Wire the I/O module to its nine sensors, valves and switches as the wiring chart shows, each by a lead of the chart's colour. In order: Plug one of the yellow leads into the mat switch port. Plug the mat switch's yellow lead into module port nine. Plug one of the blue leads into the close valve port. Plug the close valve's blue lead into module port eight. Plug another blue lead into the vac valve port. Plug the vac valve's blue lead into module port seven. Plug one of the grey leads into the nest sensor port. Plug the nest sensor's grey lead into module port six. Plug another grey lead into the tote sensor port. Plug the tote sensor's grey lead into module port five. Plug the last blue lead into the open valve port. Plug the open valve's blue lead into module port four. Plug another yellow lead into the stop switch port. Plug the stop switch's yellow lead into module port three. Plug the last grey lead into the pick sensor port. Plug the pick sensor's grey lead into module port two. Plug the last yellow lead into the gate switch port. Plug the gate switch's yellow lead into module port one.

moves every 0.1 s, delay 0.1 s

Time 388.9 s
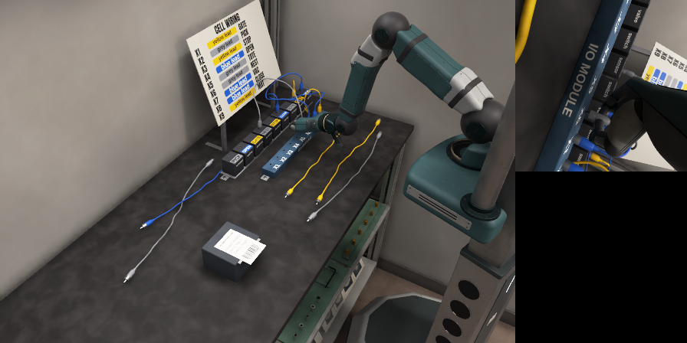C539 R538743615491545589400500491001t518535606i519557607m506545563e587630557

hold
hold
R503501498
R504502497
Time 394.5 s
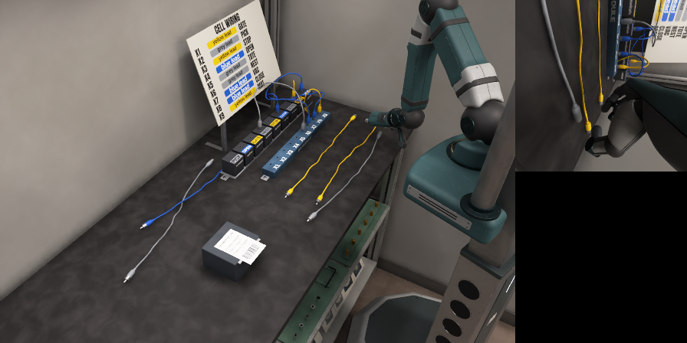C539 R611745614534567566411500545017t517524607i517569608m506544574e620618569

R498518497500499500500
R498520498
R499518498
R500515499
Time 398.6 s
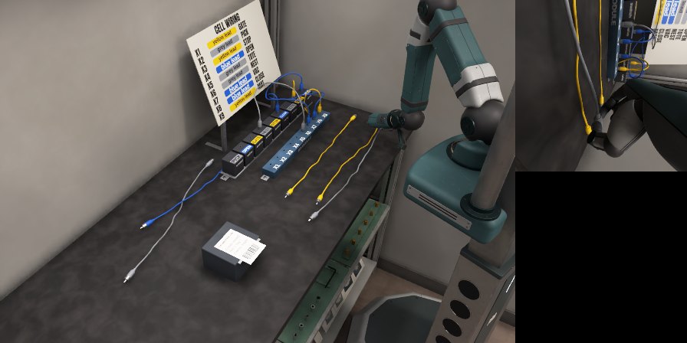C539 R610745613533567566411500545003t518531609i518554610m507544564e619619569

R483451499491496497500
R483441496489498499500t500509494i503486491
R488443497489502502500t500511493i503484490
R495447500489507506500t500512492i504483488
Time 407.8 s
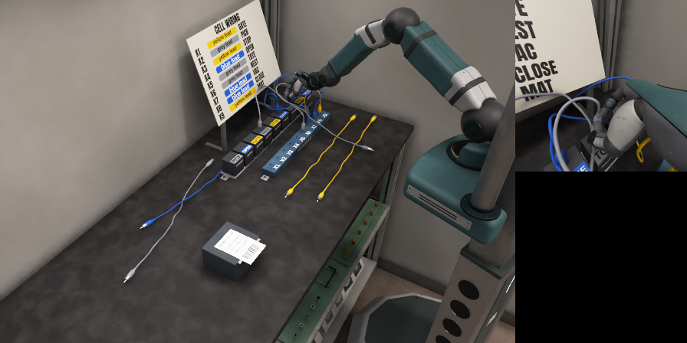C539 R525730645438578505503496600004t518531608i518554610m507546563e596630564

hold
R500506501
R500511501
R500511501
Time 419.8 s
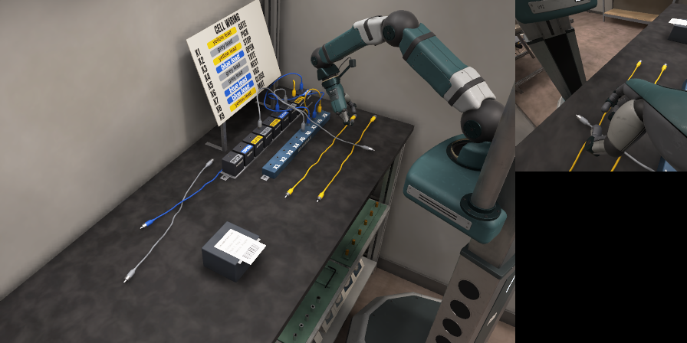C539 R583730600564577506478525406016t517525606i517569608m506543574e596634566

R509533492485488504500
R508530493487490504500
R505519495492494503500
hold
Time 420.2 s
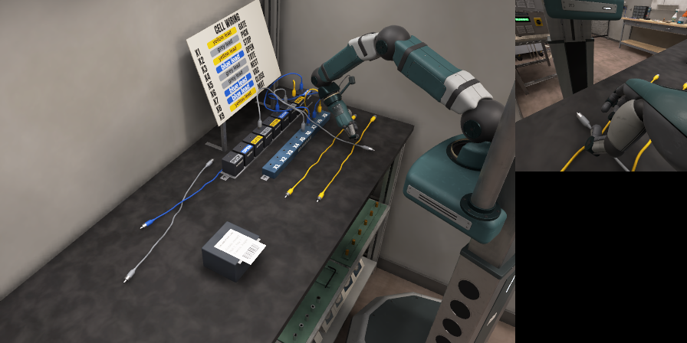C539 R586745597558582498496501400016t517525606i517569608m506543574e594648571

hold
R500500500500500500500
R502501500
R511507496500502500500
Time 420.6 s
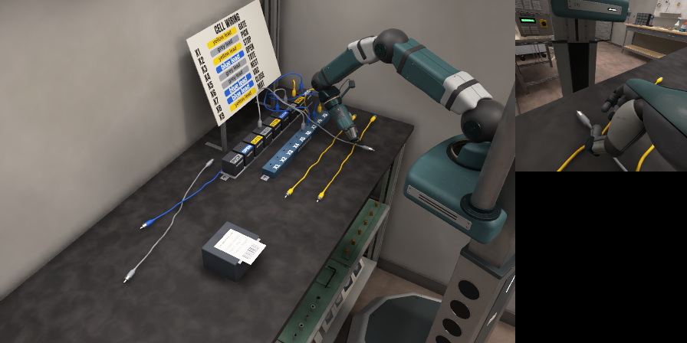C539 R587746596557582498497500400016t517525606i517569608m506543574e594648571

R519513491500503500500
R521517491500503500500
R517518493500503500500
R511518495
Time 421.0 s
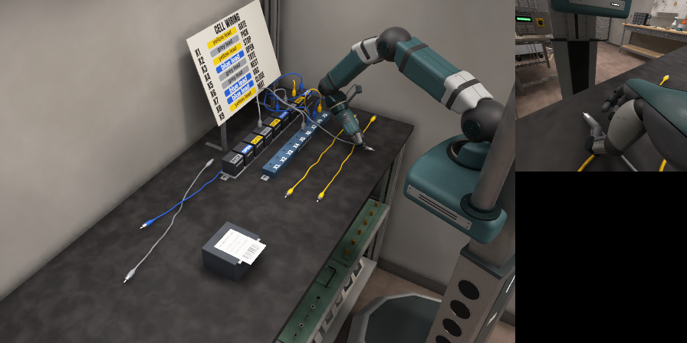C539 R594752593557582496493500400016t517525606i517569608m506543574e597648573

R506517497500501500500
R502510499
hold
R500502500t499500500
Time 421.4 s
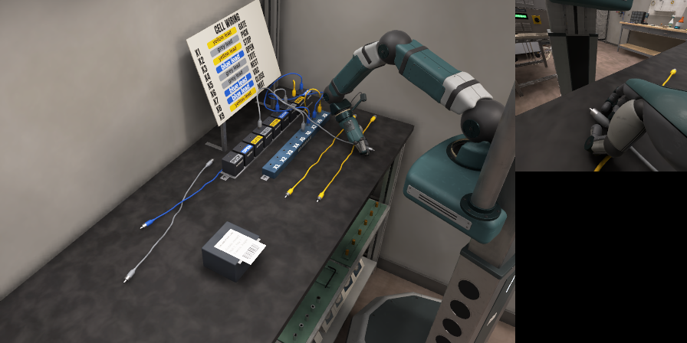C539 R596757592557582495491500400016t518525606i517569607m506543574e597650574

hold
Rt499505500i500496500
hold
Ri500496501
Ri500496501
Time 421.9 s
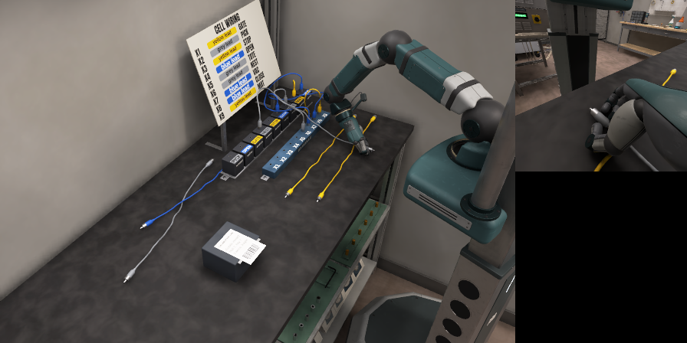C539 R596757592557582495491500400011t518528606i517566607m506543574e597650574

Ri500496501
Rt500501500i501495500
Rt500502500i501495500
Rt500503500i500495500
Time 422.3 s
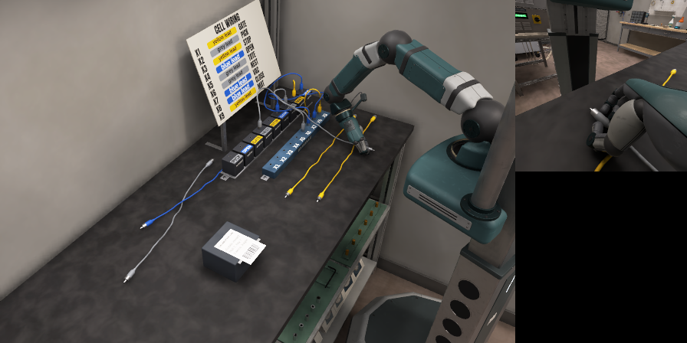C539 R596757592557582495491500400007t518530606i518561607m506543574e597650574

Ri500496501
Rt500502499i500498499
Rt500508496i501493496m500500497
Rt501514493i502487492
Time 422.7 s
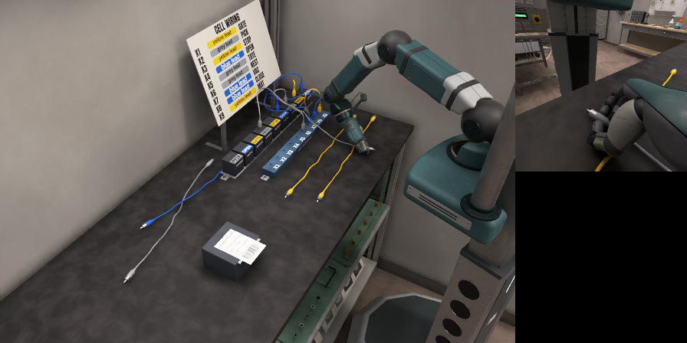C539 R596757592557582495491500400004t518533605i518559607m506543574e597650574

R500500500t501515493i503486492m500500497
R499494500t501516493i503485492m500500497
R499485500i503485492m500500497
R500475499t502511496i503488494m500500497
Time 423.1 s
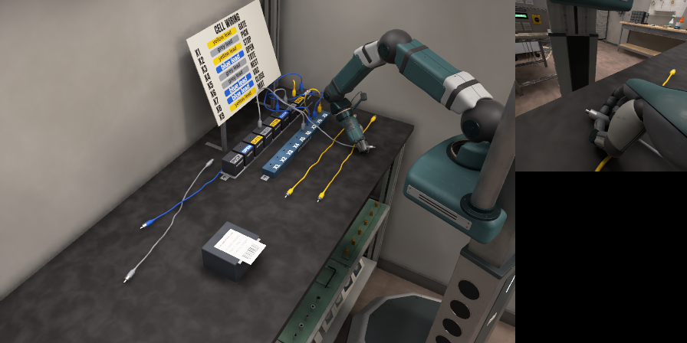C539 R596755592557582495491500400000t517535605i519558607m506544569e598648573

R500470500t502507498i502491496m500500497
R500480500t502505498i499493496m500500497
R500493500t503506497m500500497
Rm500500497
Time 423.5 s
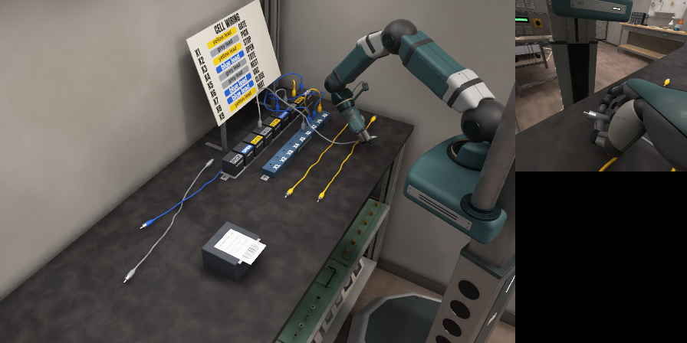C539 R596746592557582495491500400001t517534606i520558608m506544566e599641572

hold
hold
R497475500512503503500m500501499
R493451499524506506500
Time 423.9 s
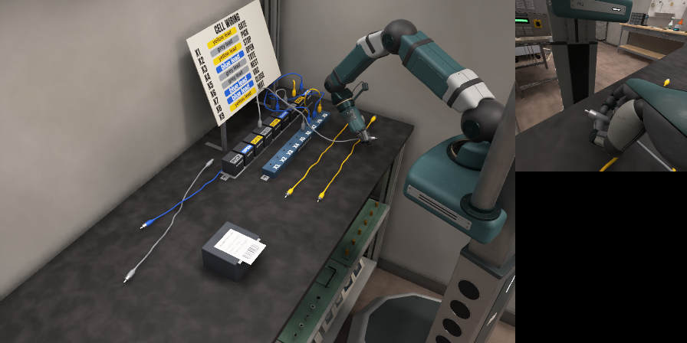C539 R596746592557582496491502400001t518534606i519558608m506544564e599641572

R492439496528509508500t502508496i501491495
R493440497527510509500t502510495i502490494
R493441500526510510500t502512494i502488493
R494442499526511512500t502513494i502487492
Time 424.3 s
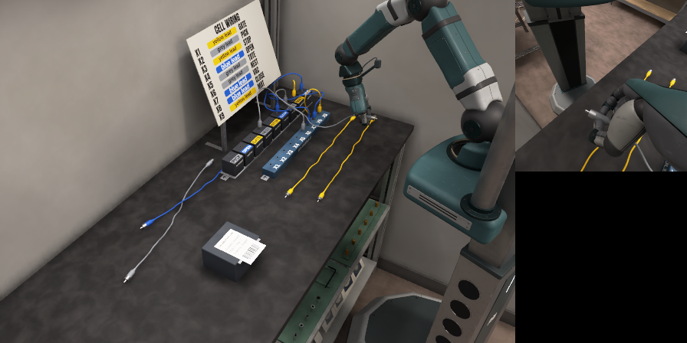C539 R591718592546584527473543414001t518535605i519558608m506545563e610604549

R493443498525512513500t502515492i502485490
R489448498524511514500t503515492
R480460499523509516500t504517491i500483489
R471474498522508518500t504515493i501485491m500501499
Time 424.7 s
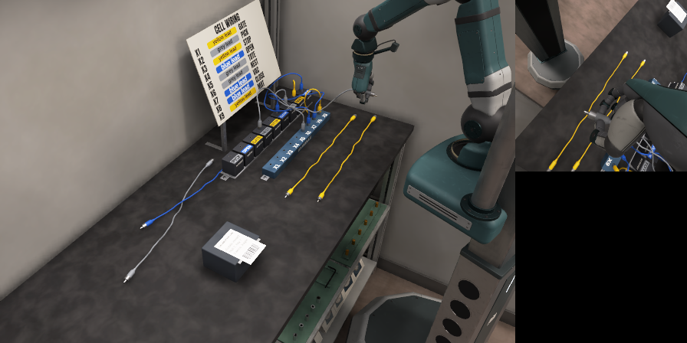C539 R585696592534579551449561439001t517535605i520557607m506545563e624588526

R461488497521506520500t504513494i502487493
R453499497520504523500t503514493i503486492
R449505497518504524500t503516492i503484490
R448507495516503526500t503517491i504484489
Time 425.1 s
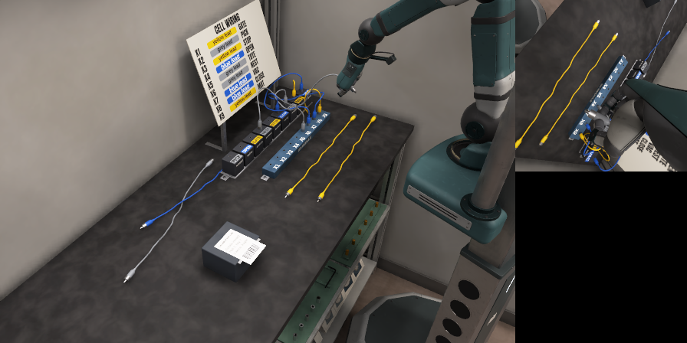C539 R567693592515569571425555462001t518535606i519557608m506546562e627586518

R448509495514503527500
R448513496512502528500
R451526501511502527500
R456539507509502526500
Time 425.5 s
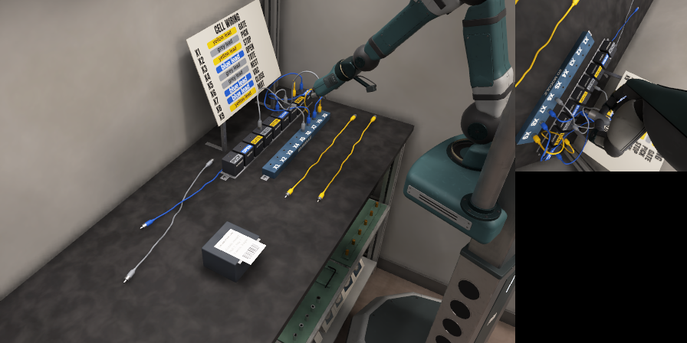C539 R545698593494557582407527474001t518535606i518557608m506546562e617589524

R465549512507503521500
R475554515505503516500
R483553514504502511500
R488549513503502508500
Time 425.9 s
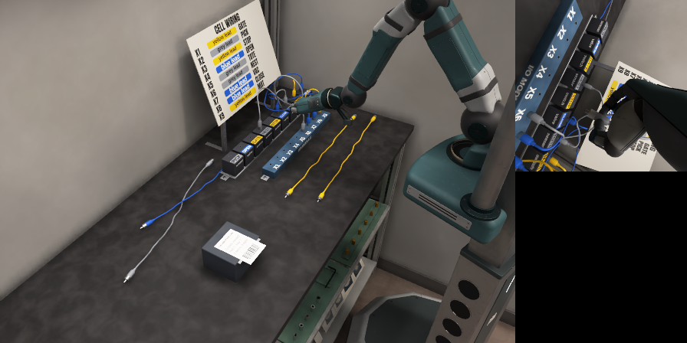C539 R534716598485549586402506480001t518535606i518557608m506546562e600602537

R493542511501502505500
R498537509501501502500
R500533508501501501500t503515493i503485491
R501529507500501500500t502511495i502489493
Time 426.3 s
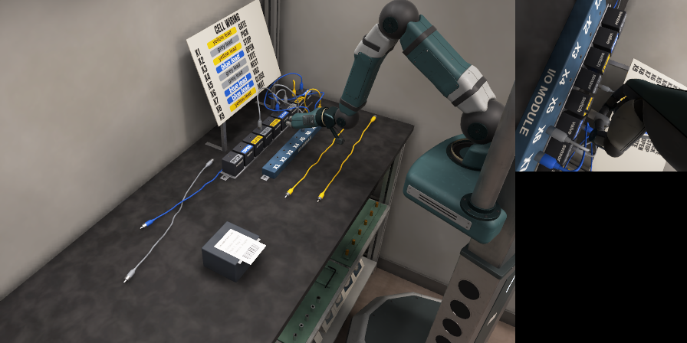C539 R532734604484545588402500483001t518535606i518557608m506546562e587622549

R501517504t502507498i501492496
Rt502507497
R501501499
Rt502508496i502492495
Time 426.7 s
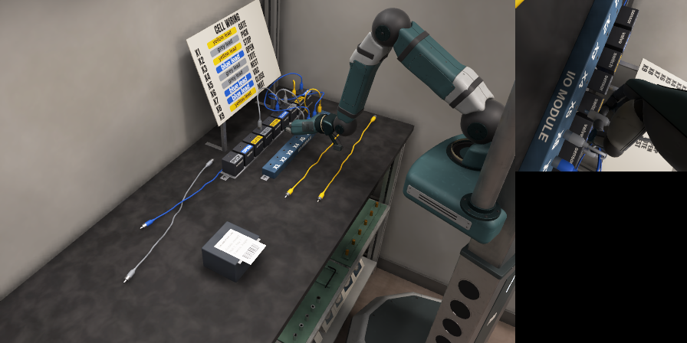C539 R532738605485546588401500483002t519534606i518557608m506546562e585626551

hold
hold
hold
hold
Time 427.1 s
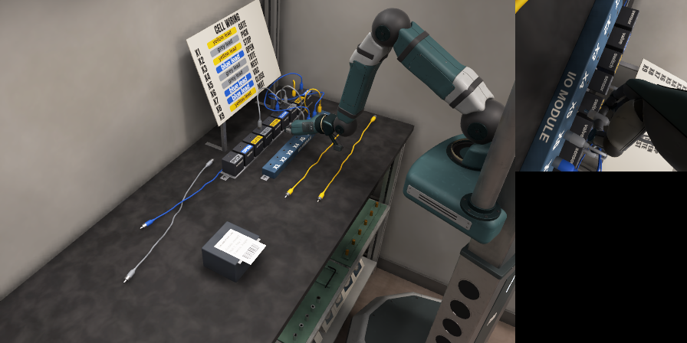C539 R532739605485546588401500483002t519534606i519557608m506546562e585626551

R501504501
R501509501
R501510500
R500508500
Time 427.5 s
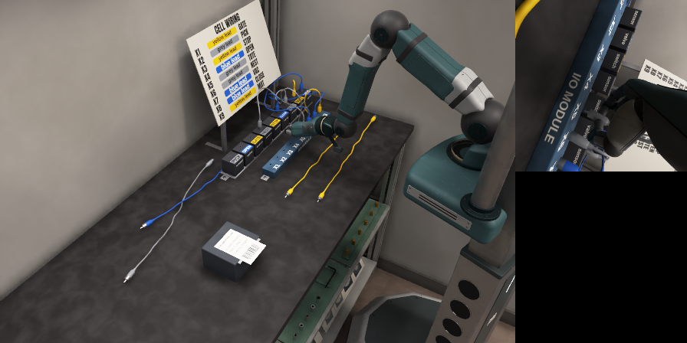C539 R532742605485546588401500483002t519534606i519557608m506546562e584628552

R499504500
R498503499
Rt501510496i501490494
Rt502512495i502489493
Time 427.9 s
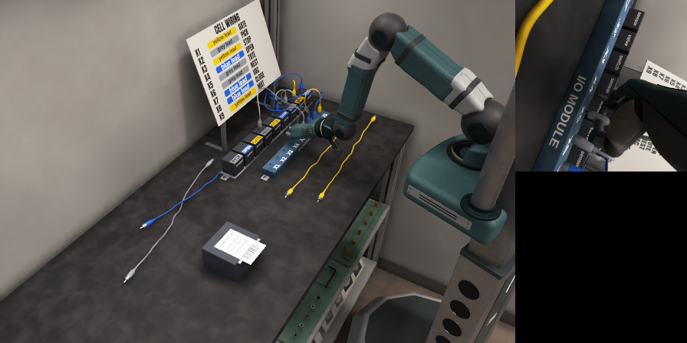C539 R532743605485546588401500483002t518534606i519557608m506546562e584629552

Rt503514494i503487492
Rt504515493i503486491
R501501500500500500500t504516491i501483488
Rt504517490i504484489
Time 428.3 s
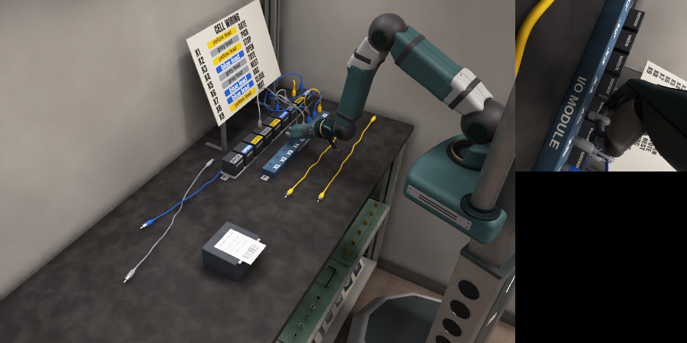C539 R532743605485546588401500483002t518535606i518557608m506546562e584629552

hold
Rt503516492i503485491
Rt504517491i504484489
hold
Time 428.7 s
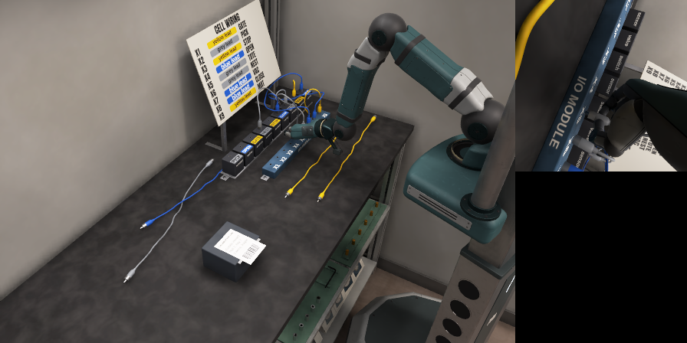C539 R532743605485546588401500483002t518535606i519557608m506546562e584629552

Rt503516492i503485490
R500501500t503514493i503487492
R501501500t503516492i503485491
R501504500t504514493i503487492
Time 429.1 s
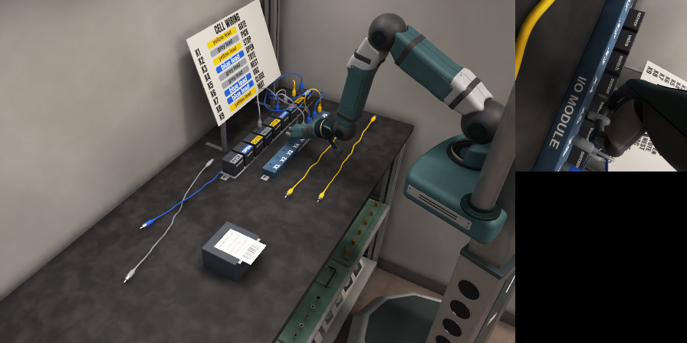C539 R532743604485546588401500483002t517535606i518557608m506546562e584629552

R501507500t504515492i503485490
R501510500t504517491i504484489
R500512500
R500512500
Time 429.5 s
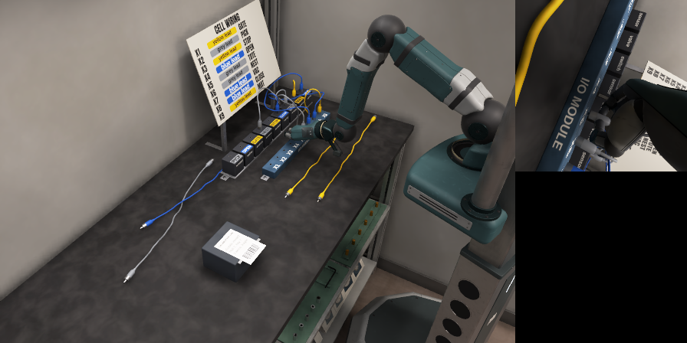C539 R532745604485545588401500483001t517535606i518557608m506546562e583631553

hold
R501503500t503517491
R501499501
R500498501
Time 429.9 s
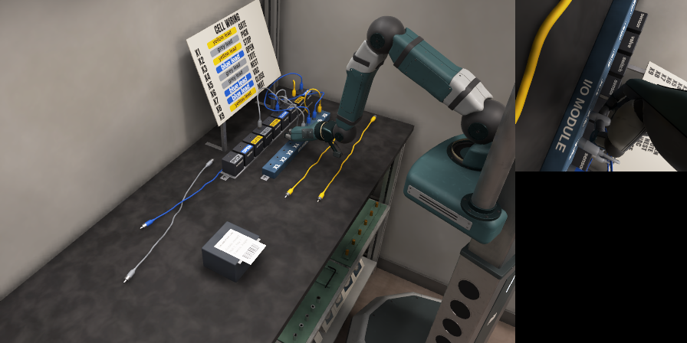C539 R532745604485546588401500483001t516535606i518557608m506546562e583631553

hold
Rt503514492i503486491
Rt502510495i502490494
Ri502490495
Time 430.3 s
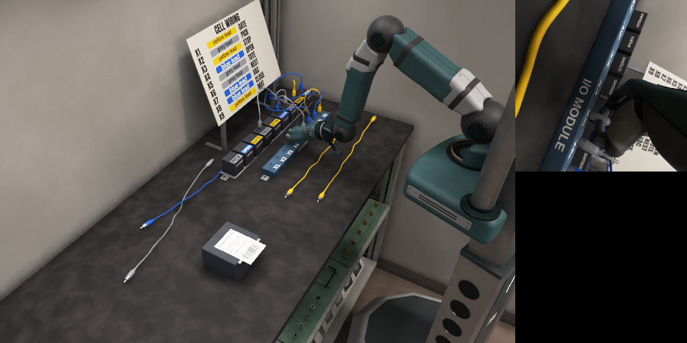C539 R532745604485546588401500483002t517535606i518557608m506546562e583631552

Rt501504498i501496498
Rt500499500i500501500
Rt500497501i500503500
Rt499495501i499504500
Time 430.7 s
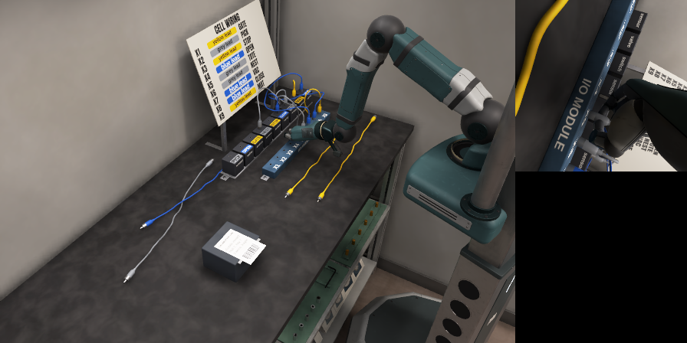C539 R532744604485546588401500483004t517533606i518559608m506546562e583631552

Rt498491500i498512499m500499504
Rt499490501m500499506
Rt500495500i499507500
R501500499i500501500m500500506
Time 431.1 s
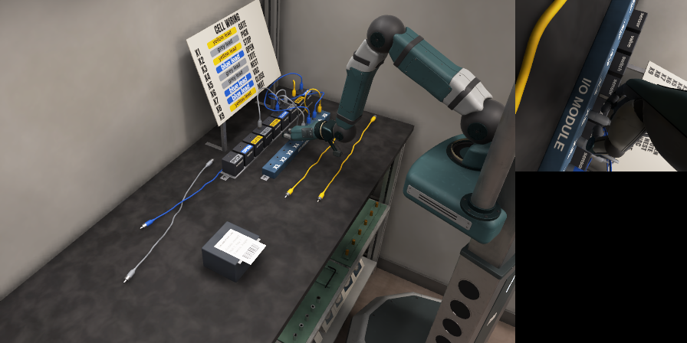C539 R532744605485546588401500483019t516523607i517570607m506544567e583631552

R502496489500499500500t501502499m500500506
R504490476500497500500t501501499
R506479466500495500500m500499503
R508468463500495500500m500499502
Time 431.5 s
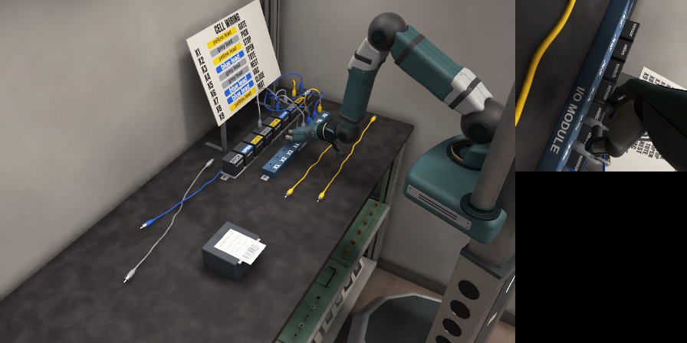C539 R533740596481546587402500479017t517525606i517569607m506544573e584625548

R515457472
R525450486500501499500
R534451505499505499500
R540457522499509499500
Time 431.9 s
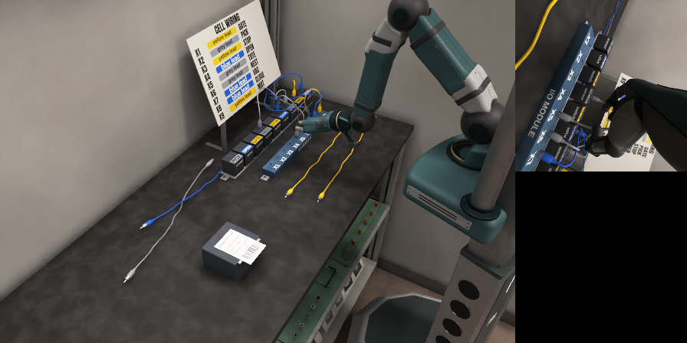C539 R543720589482546587402501479016t517525606i517569607m506543574e596606539

R543461533498512498500
R544464536498513498500
R532475526499509499500
R515490513
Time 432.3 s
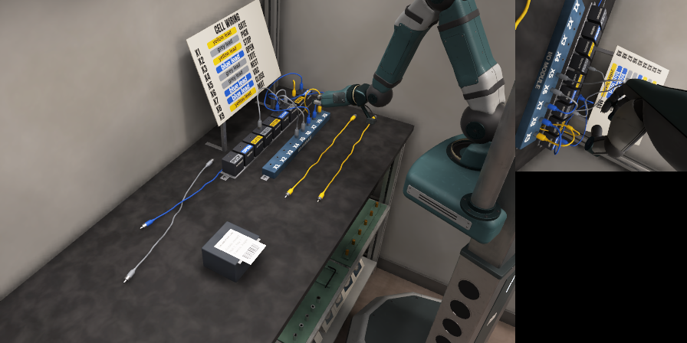C539 R559706601496548587400502494016t517525606i517569607m506543574e612595534

hold
R501500503
hold
R501499501500500500500
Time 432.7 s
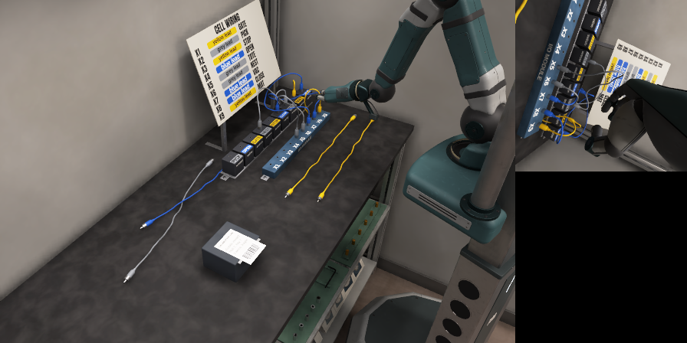C539 R560706602497548588400503496016t517525606i517569607m506543574e613594534

B500500501
B499500505
B498500511
B497500519
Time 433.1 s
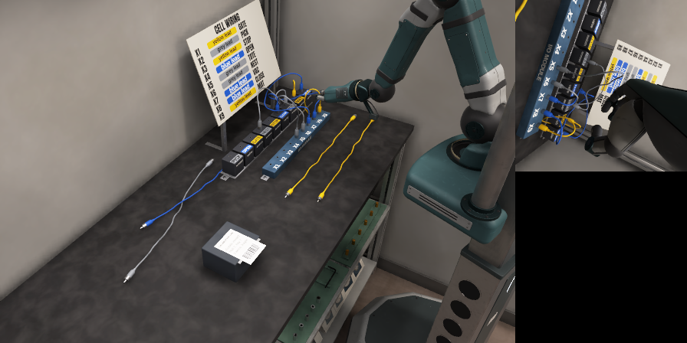C539 R559706601497548587400503495016t517525606i517569607m506543574e613594534

B496500526
R500500499 B495500532
R500500499 B494500538
B493500545
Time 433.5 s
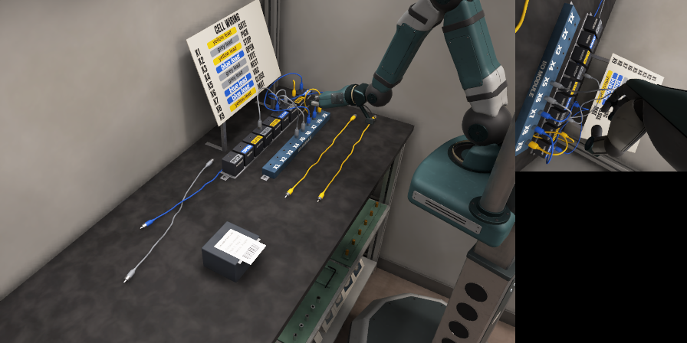C539 R551706590488548587401503485016t517525606i517569607m506543574e610594528

B492500551
B491500556
R500500499 B490499561
B489499566
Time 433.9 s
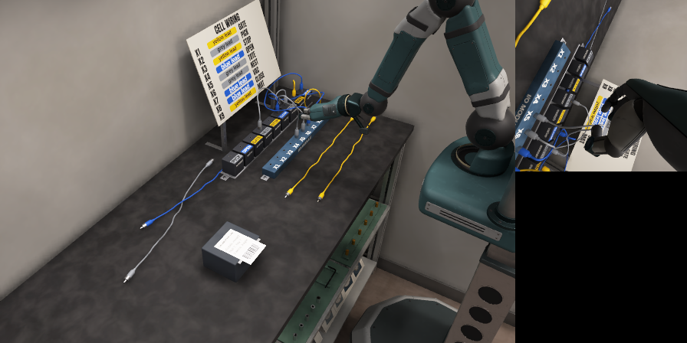C539 R538706569474548584405503469016t517525606i517569607m506543574e608594518

B488499569
B488499573
B488499577
B487499580
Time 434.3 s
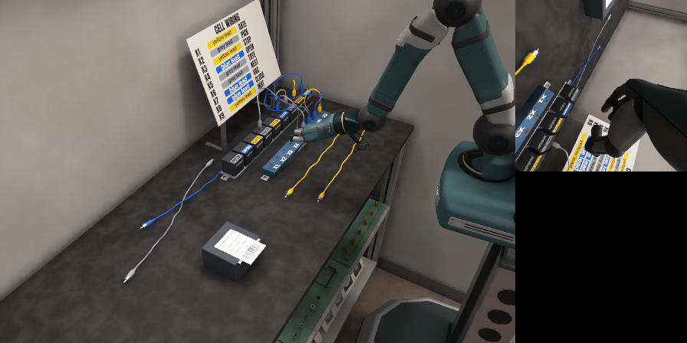C539 R528706539456548576414503449016t517525606i517569607m506543574e606594505

B487499582
R500499499 B486499584
B486499585
B486499586
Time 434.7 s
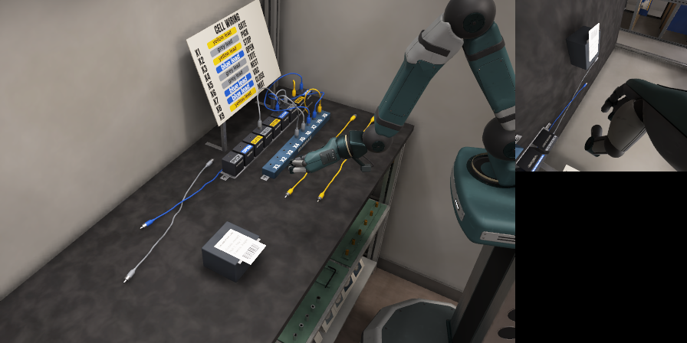C539 R524706503439548563429503429016t517525606i517569607m506543574e609594489

B486499585
B486499585
B487499584
B487499584
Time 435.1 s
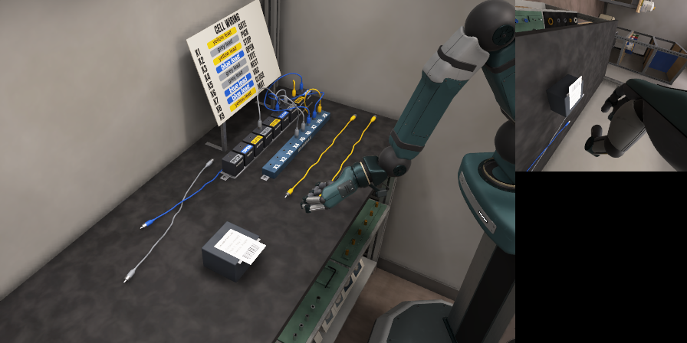C539 R530706466425548545450503414016t517525606i517569607m506543574e616594474

B487499581
B487499578
B488499574
B488499571
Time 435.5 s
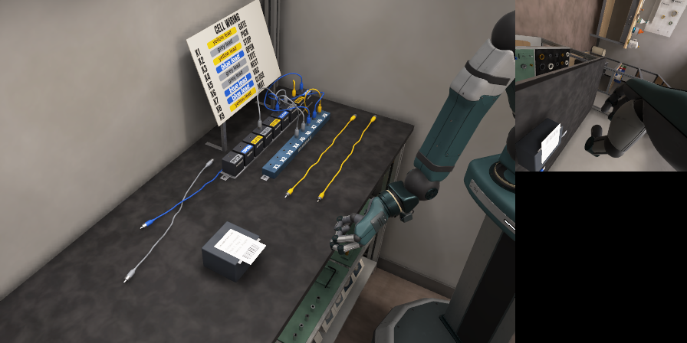C539 R542706438417548529469503405016t517525606i517569607m506543574e622594465

B489499567
R500500500 B490499562
B491499557
B491499552
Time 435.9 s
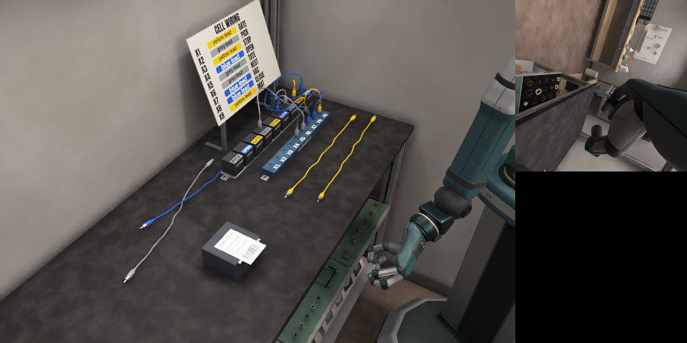C539 R559706412413548510490503401016t517525606i517569607m506543574e634594455

R500500501 B492499546
R500500501 B494499539
B495499533
B496499528
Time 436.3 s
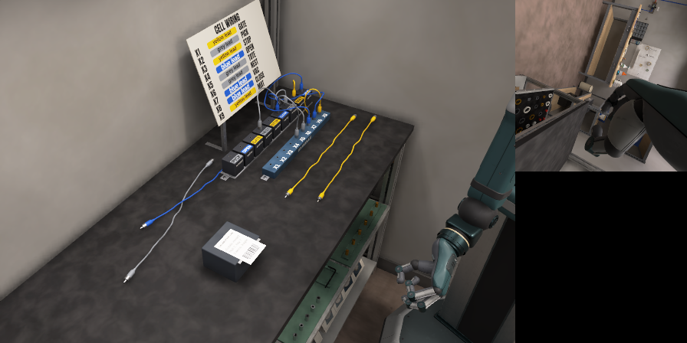C539 R572706399412548499502503400016t517525606i517569607m506543574e640594451

B497499521
B498500514
R499500501 B499500507
B504500502
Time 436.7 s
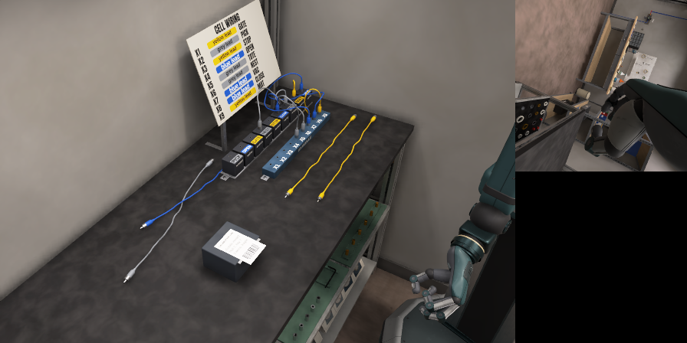C539 R577706395413548496507503400016t517525606i517569607m506543574e643594450

B515500500
B530500501
B544500503
B554500503
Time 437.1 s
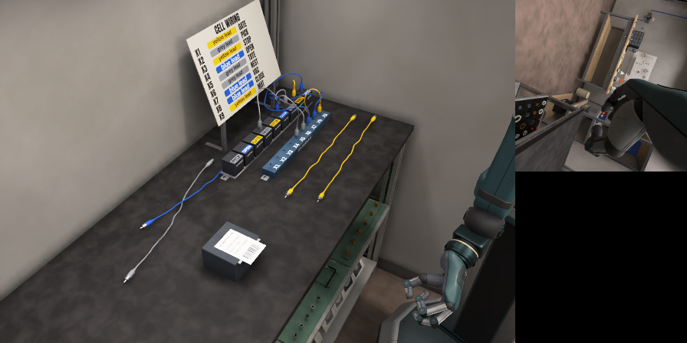C539 R568705388412548496506503400016t517525606i517569607m506543574e634594442

B558500503
B558500502
R500500500 B554500502
B546500501
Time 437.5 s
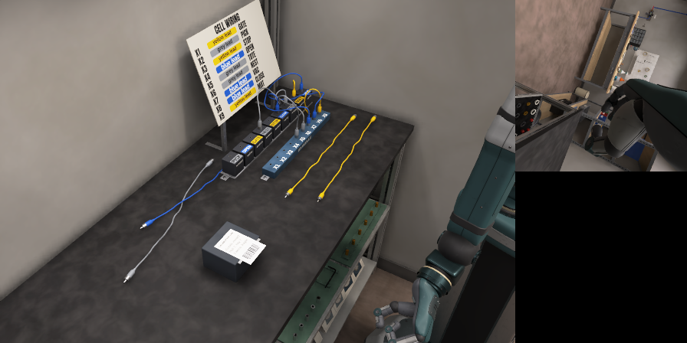C539 R549706371413548496507503400016t517525606i517569607m506543574e616594426

B534500501
B519500500
B507500498
B502500489
